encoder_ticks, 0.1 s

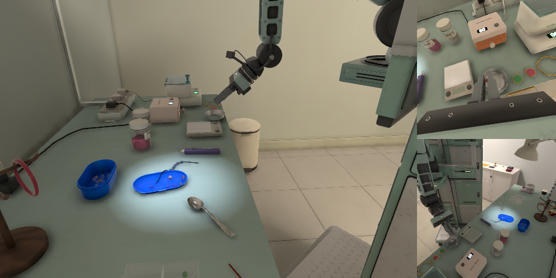R joints -22 46 -5 135 150 49 4, 652 97 734, 51 52 -69, 71 -70 0, 7. Torso joints 567. Camera 0 709 1016, 68 -59 -44, -66 -75 -1
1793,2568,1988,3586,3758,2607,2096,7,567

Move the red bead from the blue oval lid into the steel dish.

1805,2577,1977,3585,3764,2616,2094,0,567
